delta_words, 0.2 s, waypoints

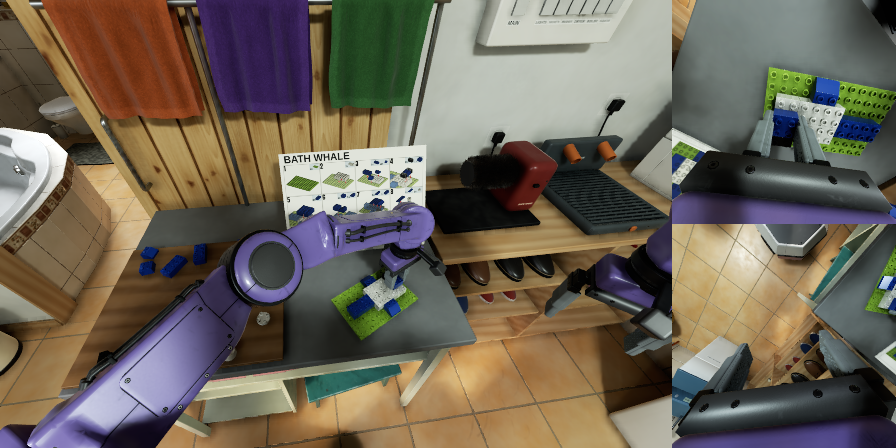R 397 404 190, 0 100 0, -82 0 57, 94. L 155 597 402, 0 100 0, -82 0 -57, 30. Base. Camera 641, 0 70 71, 100 0 0

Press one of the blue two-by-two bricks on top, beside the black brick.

R right 0 L down 1 tipaway 0 open 10 B500500500
